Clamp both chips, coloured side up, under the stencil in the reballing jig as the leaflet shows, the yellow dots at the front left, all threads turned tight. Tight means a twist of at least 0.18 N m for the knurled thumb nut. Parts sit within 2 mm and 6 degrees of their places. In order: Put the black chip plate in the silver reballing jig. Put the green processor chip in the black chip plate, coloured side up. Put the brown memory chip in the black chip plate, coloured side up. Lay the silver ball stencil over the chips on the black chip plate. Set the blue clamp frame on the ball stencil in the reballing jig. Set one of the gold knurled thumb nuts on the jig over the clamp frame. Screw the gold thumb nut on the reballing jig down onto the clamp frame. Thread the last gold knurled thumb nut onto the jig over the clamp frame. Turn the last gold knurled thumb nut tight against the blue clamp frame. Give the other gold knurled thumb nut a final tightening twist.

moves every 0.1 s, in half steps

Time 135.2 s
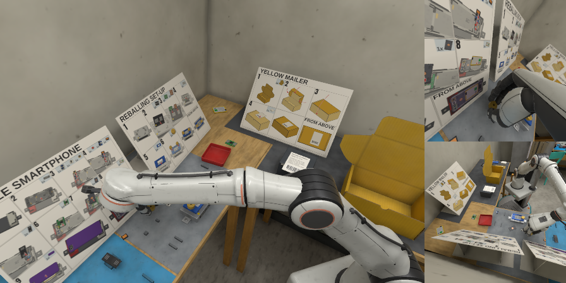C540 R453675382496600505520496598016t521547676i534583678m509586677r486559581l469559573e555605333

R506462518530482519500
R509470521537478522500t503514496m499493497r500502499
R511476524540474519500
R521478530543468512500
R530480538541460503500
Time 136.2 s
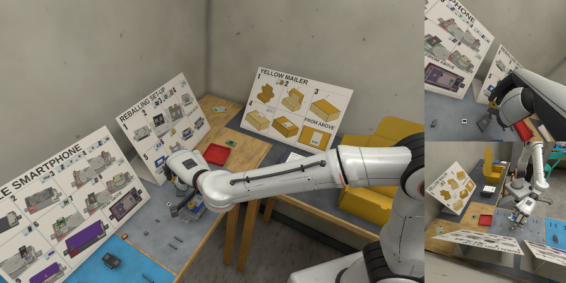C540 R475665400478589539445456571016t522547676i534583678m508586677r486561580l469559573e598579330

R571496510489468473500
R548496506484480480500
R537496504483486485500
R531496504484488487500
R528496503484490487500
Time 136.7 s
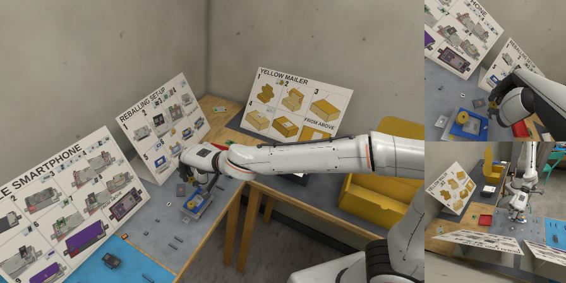C540 R486665401487596525428474564016t522547676i534584678m508586677r486561580l469559573e611577328

R527498505483490488500
R527500502481490489500
R527502502481488489500
R528502501481488489500
R527504502483490491500
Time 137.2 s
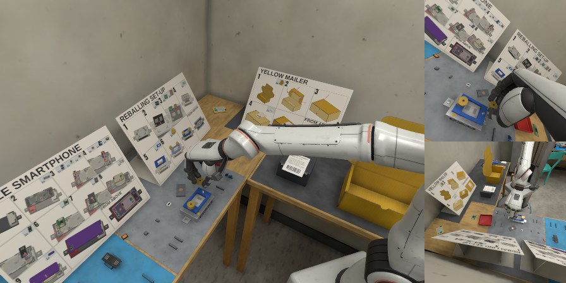C540 R495666401497600507419493559016t522547676i534584678m508586677r486561580l469559573e612577329

R523506500484492492500i498492497m500494498
R516506500488494494500
hold
R504500499
hold
hold
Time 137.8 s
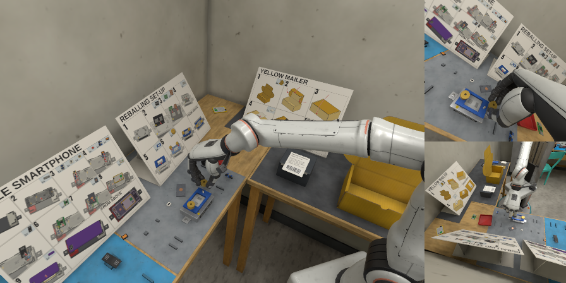C540 R497667401500600500417500556016t522547676i534583678m509586677r486561580l469559573e611577331

hold
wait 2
R502508483
R501518472500500503500
R500516477
R501506492
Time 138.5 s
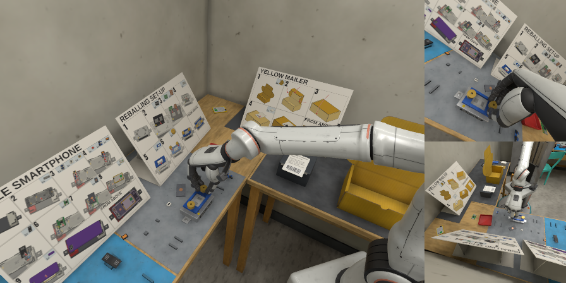C540 R497670397499600500417499556016t522547676i534583678m509586677r486561580l469559573e612577330

R502502499
R503506500
R503508500
R503506500
R504502499500508500500t501513496
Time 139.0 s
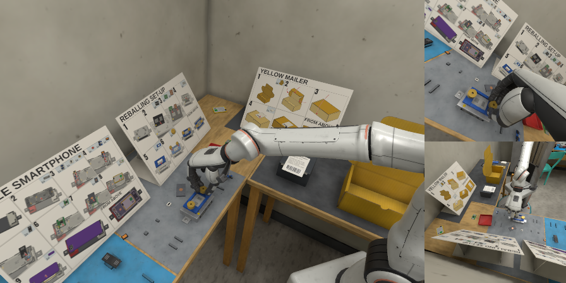C540 R497672397499600500418499557016t522548676i534584678m509586677r486561580l469559573e611577330

R504504499500518500500
R503504498500528497500
R503504498500538497500
R504504499502546499500
R504502499502548499500
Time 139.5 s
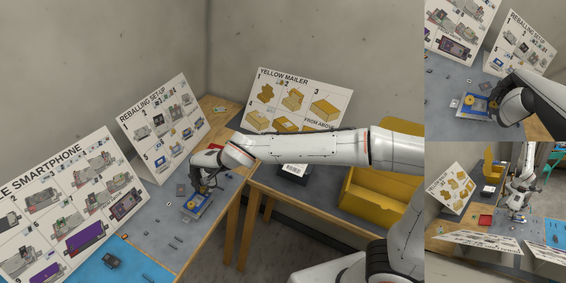C540 R497672396499600500437499577016t521548676i534584678m509586678r486561580l469559573e610577329

R503502500500540497500
R503504500500528497500
R506502501500516500500
R506502501500508500500
hold
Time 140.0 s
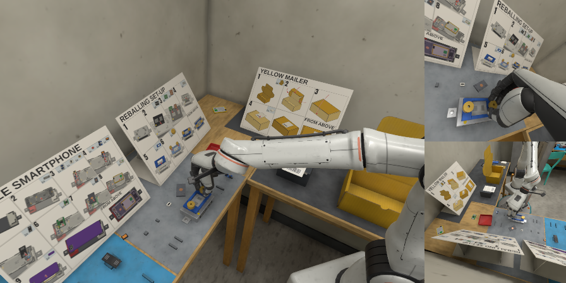C540 R496672396499600501456499590016t522548676i534584678m509586677r486561580l469559573e608577330

hold
Rt501509498i498493498m500495498
Rt500503499i499498499m500498499
Rt500499500i500501500m500501500
Rt500499500i500501500
Rt500498500i500502500m500502500
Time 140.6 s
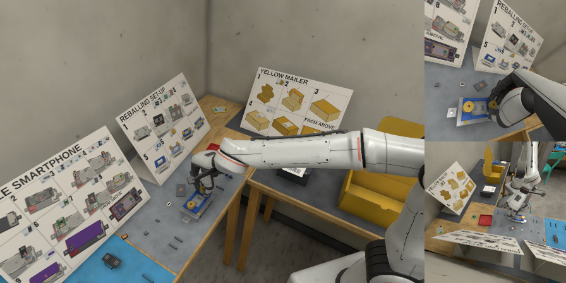C540 R497672396499600501456499590019t522546676i535586678m509587678r486561580l469559573e607577330

Rt500498500i500502500m500503500
Rt500497500i500502500m500503500
Rt500499500m500501500
R497498500
R472496504499500498500i499500499
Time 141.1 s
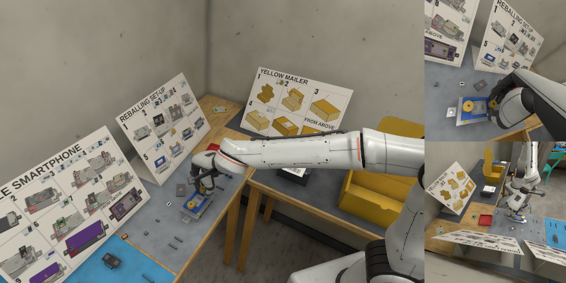C540 R497672397499600501456499590024t522544676i535589678m509590678r486561580l469559573e607577330

R450496504i499502500r500499502l500499502
R459496489t500501500m500501500l501497503
R488496471t500501500r500499502l501497504
R515496468t500499500r500496505l501497504
R531498478r500498509l501499507
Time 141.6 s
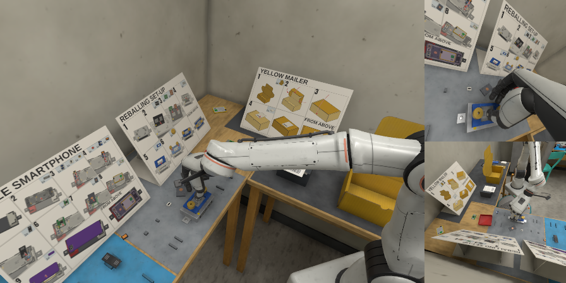C540 R490672393500600500456500590025t522544676i534590678m509590678r486559583l469556576e603578331

R542498495498500501500
R550500512
R557502521m499491498r500500503l500500502
R554502524m499487497
R541502529m500490497
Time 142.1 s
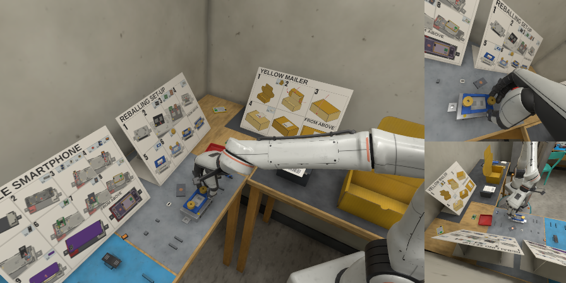C540 R500671395499600500456499590032t522543676i536599680m509593678r486557592l469555583e612577328

R520502535i497488497m500498499
R492500532i498491497m500502500
R473500524i500498499r500500501l501500501
R462498504i500502501m500502501
R456498486
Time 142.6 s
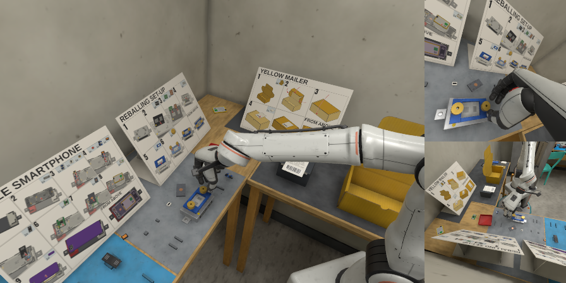C540 R499672402500600499456501590026t519542676i533589677m509590677r486557593l470555584e606577331

R451496477i500502501
R451498473t508505500
R466498470t509511499
R490498465
R514496466t500501500
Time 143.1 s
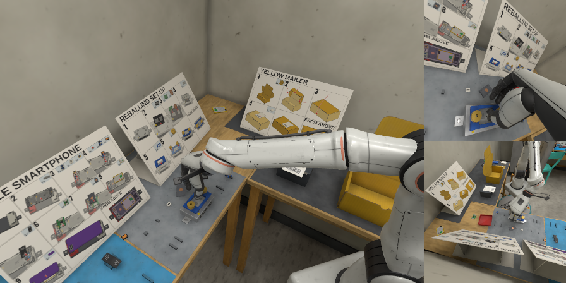C540 R489672394500600500456500590026t523544676i533591678m509590678r486557593l470555584e601578332

R531496478t498499500
R543498497
R551500513
R557504521m499491497
R551502523m499487496
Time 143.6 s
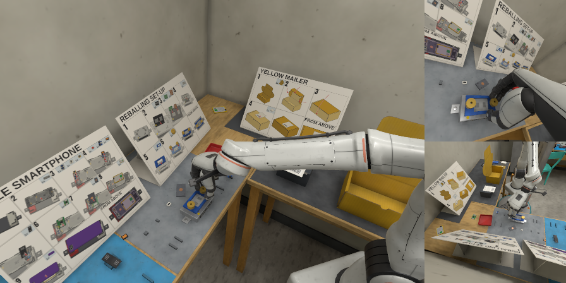C540 R499671394499600500456499590032t522543676i535597680m509596679r486557593l470555584e610577329

R538502529i498493498m499491497
R519502534i498488497m500499499
R494500531i499491498m500502501
R475500523i500499500
R461498505i500502501m500502501
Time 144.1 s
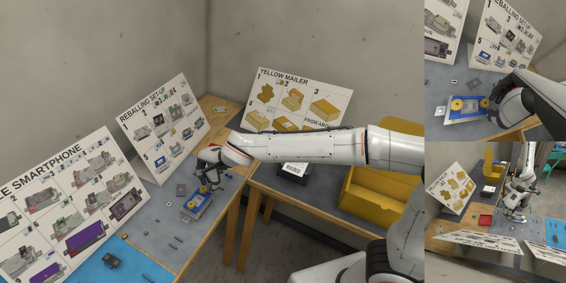C540 R501672402500600499456501590025t521543676i533588677m509590678r486557593l470555584e608577330

R456498486
R453496476
R451496473t508505500
R466496470t509510499
R490500465t504507499
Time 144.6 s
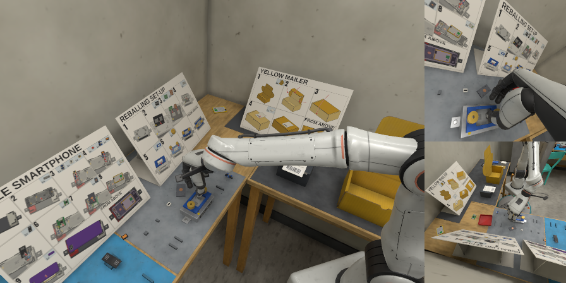C540 R489672396500600500456500590027t522542677i533590678m509591678r486557593l470555584e601579332

R514498466t500501500
R531496478
R542498495
R550500512t499499500
R559502523m499490497
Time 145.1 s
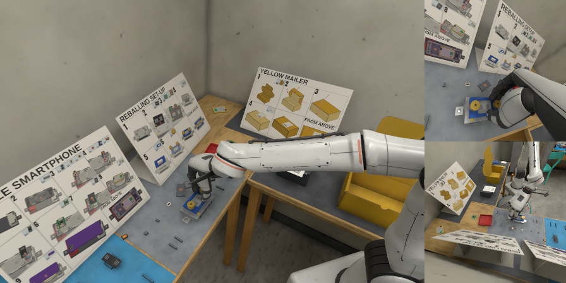C540 R495671392499600500456499590031t522543677i533590678m510601681r486557593l470555584e608577329

R553502525m499486496
R539502530m499490497
R519502534i498488497m500499500
R494500531i499491498m500502501
R473500524i500499500m500503501
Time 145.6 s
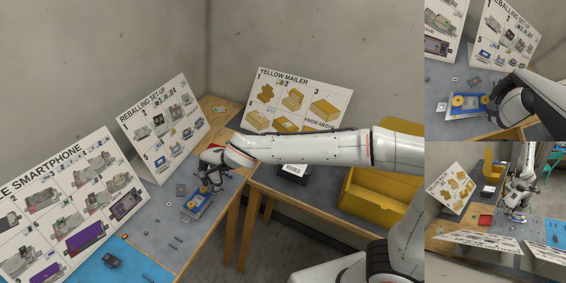C540 R503672401500600499456500590025t521542677i533589677m509589677r486557593l470555584e610577329

R461498505
R456498486i501503501m500501500
R453496476
R452496472t508506500i500501500
R465496469t509511499
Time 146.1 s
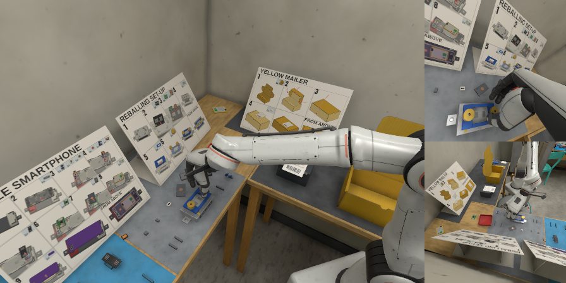C540 R491672398500600500456500590031t520538677i534590678m509590678r486557593l470555584e602578332

R488498466
R515498468t500501499
R533498477
R542498495t498498500
R550500512
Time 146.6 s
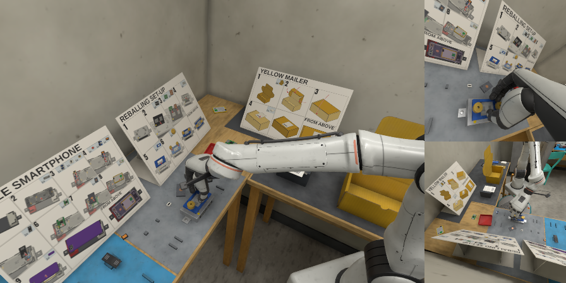C540 R493671391499600500456499590030t522543676i533591678m510599680r486557593l470555584e606577330

R559502523m499491498
R555502525m499487496
R539502530i498493499m499490497
R519502534i498488497m500499499
R494500531i499492498m500502501
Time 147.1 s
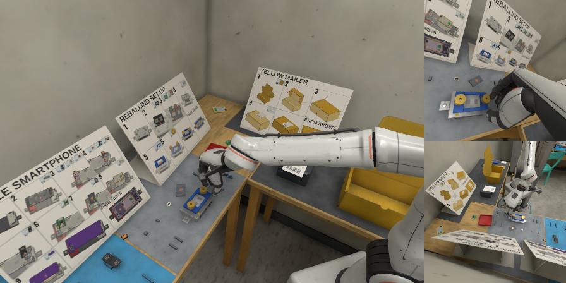C540 R504672399499600499456500590026t521542677i533591678m509587677r486557593l470555584e612577329

R472498522i500499499
R460498504i500502501m500502501
R460498485
R480498475
R499496470t507505500
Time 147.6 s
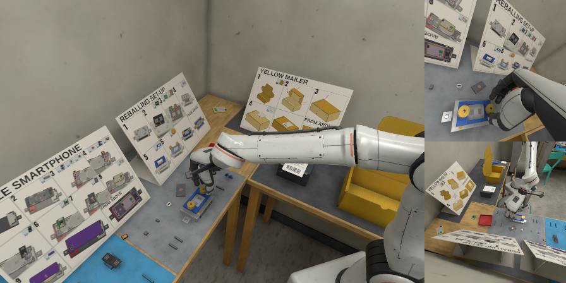C540 R496672399500600499456501590032t517537677i533591678m509591678r486557593l470555584e605578331

R508498481t507507499
hold
Rt500501500
Rt499499500
R497498500t498499500
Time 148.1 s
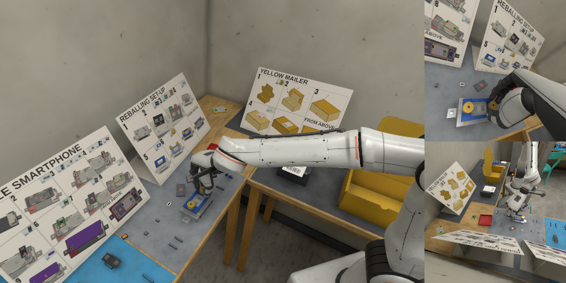C540 R496672397500600500456500590026t522543676i533591678m509591678r486557593l470555584e606577330

R476498501t499499500
R456498502
R463498488
R488498471
R514496466
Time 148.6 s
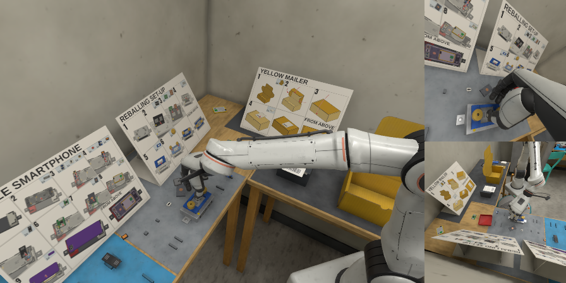C540 R489672393500600500456500590027t521542676i533591678m509591678r486557593l470555584e601578332

R531498478
R543498497
R551500513
R557502521m499491497
R554502524m499487496
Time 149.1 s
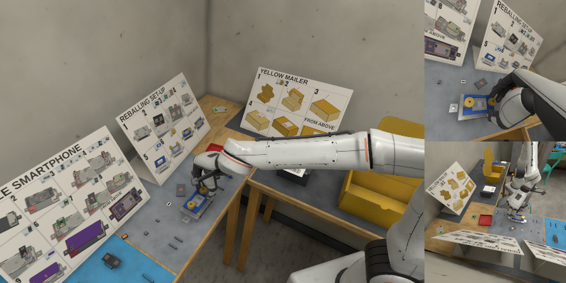C540 R500671395499600500456499590033t521542676i535600680m509592678r486557593l470555584e610577329

R538504529i498493498m500491497
R520502535i498488497m500499500
R494500531i499491498m500502501
R475500523i500499500
R460498504
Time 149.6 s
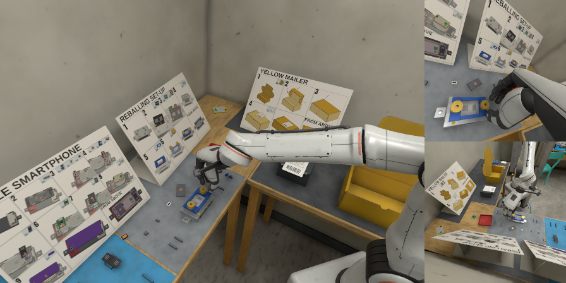C540 R500672402500600499456501590026t521542677i533588677m509590678r486557593l470555584e608577330

R456498486i500503501m500501500
R454496477
R452496474t508506500
R465496469t509511499
R490500465
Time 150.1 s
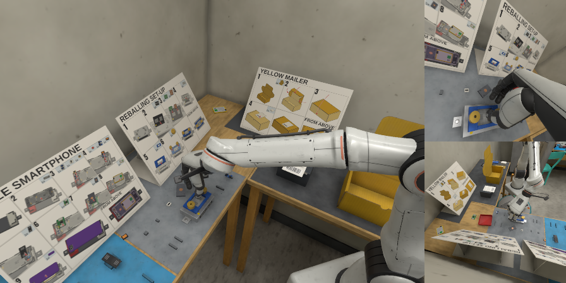C540 R489672395500600500456500590026t523543677i533590678m509591678r486557593l470555584e601579332

R514498466t500501500
R531496478t498499500
R543498497t498498500
R551500513
R557502521m499491498
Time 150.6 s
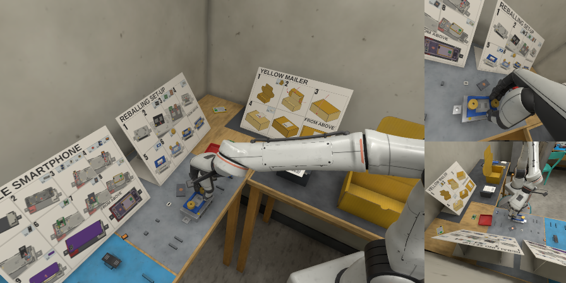C540 R497671394499600500456499590033t522542677i534594679m510599680r486557593l470555584e608577329

R553502522m499487496
R539502530i499493498m499490497
R520502535i498488497m500498499
R492500532i499491498m500502501
R473500524i500499500
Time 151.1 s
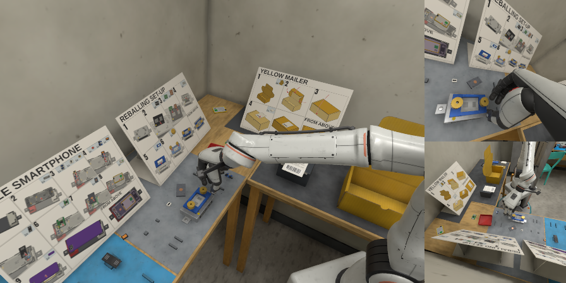C540 R503672401500600499456500590025t522542677i533589677m509588677r486557593l470555584e610577329

R461498505
R456498486i500503501m500501500
R453496476
R452498472t509506500i500501500
R466498470t509511499
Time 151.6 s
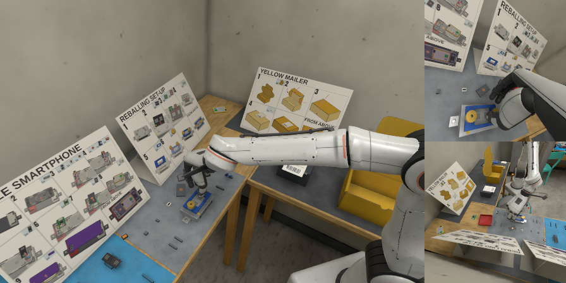C540 R490672397500600500456500590029t521540677i533591678m509591678r486557593l470555584e602578332

R490498465
R514496466t500501500
R531496478t498499500
R543498497
R551500513
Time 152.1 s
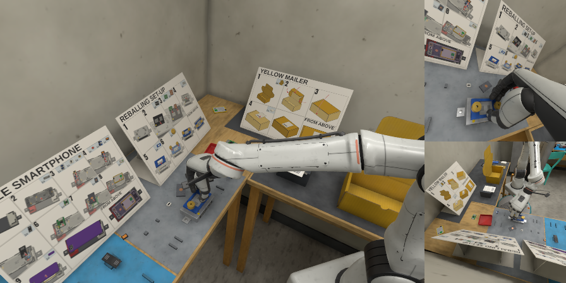C540 R493671392499600500456499590030t522543677i534591678m510598680r486557593l470555584e606577330

R559502523m499491498
R553502522m499487496
R538504529i498493499m499491497
R519504534i498488498m500499500
R492502532i498491498m500502501
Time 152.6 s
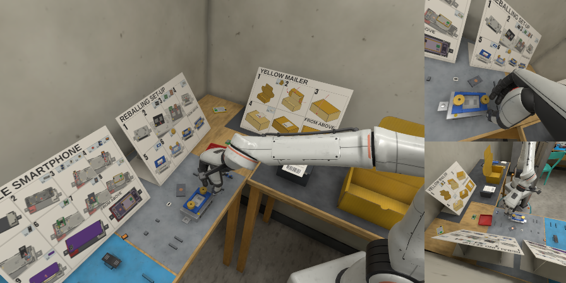C540 R503672400499600499456500590025t521543677i534590678m509588677r486557593l470555584e612577329

R473498524i500499500
R462498504
R456498486m500501500
R453498476i500501500
R451496473t509504500i500501500
